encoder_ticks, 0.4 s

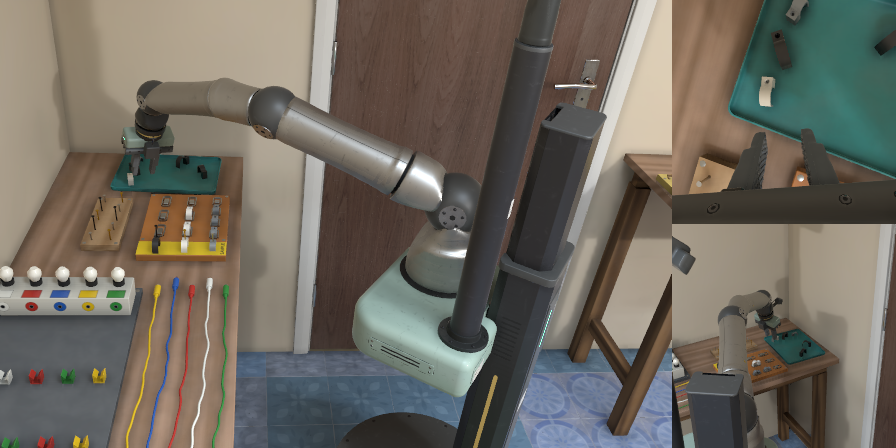R joints -17 69 -37 47 34 53 23, 819 28 67, 33 -9 -94, -51 -85 -10, 32. Torso joints 458. Base. Camera -283 1067 866, 40 -75 -53, -85 -52 8
1851,2834,1627,2581,2435,2650,2306,32,458,0,0,2048

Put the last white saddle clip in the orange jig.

1830,2916,1558,2508,2378,2515,2336,32,458,0,0,2048
